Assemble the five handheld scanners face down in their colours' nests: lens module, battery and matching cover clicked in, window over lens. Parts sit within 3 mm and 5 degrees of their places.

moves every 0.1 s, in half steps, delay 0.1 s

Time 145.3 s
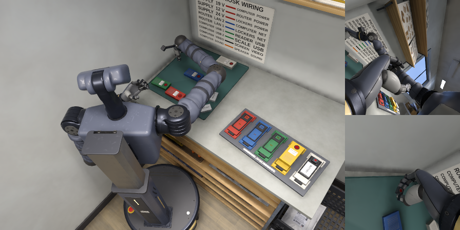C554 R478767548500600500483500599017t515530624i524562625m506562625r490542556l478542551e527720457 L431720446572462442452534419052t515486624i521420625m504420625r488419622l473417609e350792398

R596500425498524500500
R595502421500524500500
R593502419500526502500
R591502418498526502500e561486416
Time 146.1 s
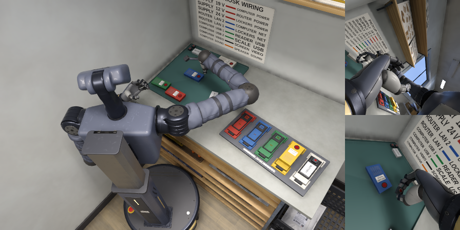C554 R515767515500600501519500598017t516530624i524562625m506562625r490543556l478542551e553718425 L431720446572462442452534419052t515486624i521420625m504420625r488419622l473417609e350792398

R577500406498524500500
R573500404498524500500
R569500401500526500500
R568500399500526500500
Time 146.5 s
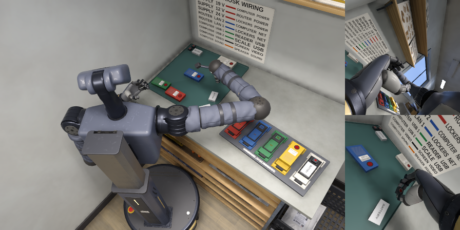C554 R531767494500600500537500593017t516530624i524562625m506562625r490543556l478542551e559714402 L431720446572462442452534419052t515486624i521420625m504420625r488419622l473417609e350792398

R564500396498524500500
R560500396498524500500
R558500395498524500500e478476390
R556502393498524500500e468476392
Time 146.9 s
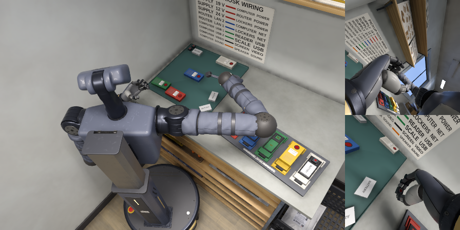C554 R545767471500600501554499584017t516530624i524562625m506562625r490543556l478542551e558707377 L431720446572462442452534419052t515486624i521420625m504420625r488419622l473417609e350792398

R554502393500526502500e457470393
R550506394500524500500e451470398
R542514409498520500500e455478419
R535522426498518500500e464484442
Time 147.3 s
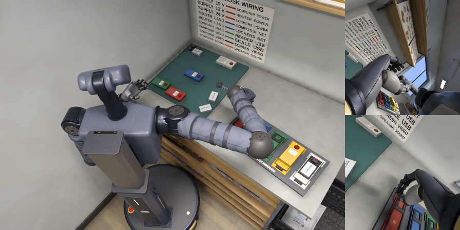C554 R557768448500600501568499573017t516530624i524562625m506562625r490543556l478542551e549701353 L431720446572462442452534419052t515486624i521420625m504420625r488419622l473417609e350792399

R523524451500512500500
R514518472500506500500
R506510487
R501502496498502500500
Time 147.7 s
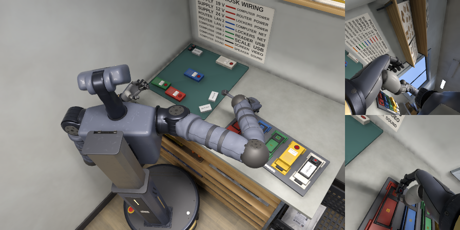C554 R561772438500600501574500567017t516530624i524562625m506562625r490543556l478542551e543699344 L431720446572462442452534419052t515486624i521420625m504420625r488419622l473417609e350792398

R500500500
hold
hold
R498508502
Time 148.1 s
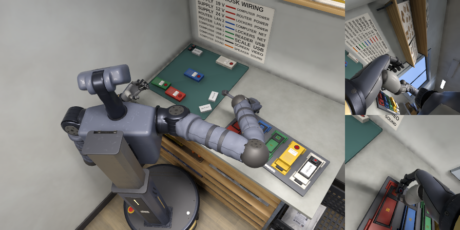C554 R561772438500600500574500567017t516530624i524562625m506562625r490543556l478542551e543699344 L431720446572462442452534419052t515486624i521420625m504420625r488419622l473417609e350792398

R498518502500502500500
R500520502
R500516500
R500512500
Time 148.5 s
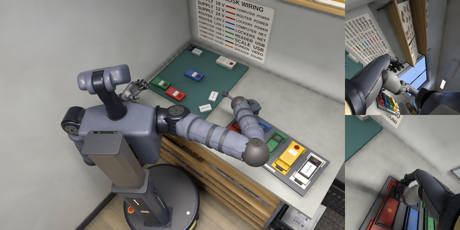C554 R561776438500600500575500566017t516530624i524562625m506562625r490543556l478542551e545700345 L431720446572462442452534419052t515486624i521420625m504420625r488419622l473417609e350792398

R500510500
R500508500
R500508500
hold
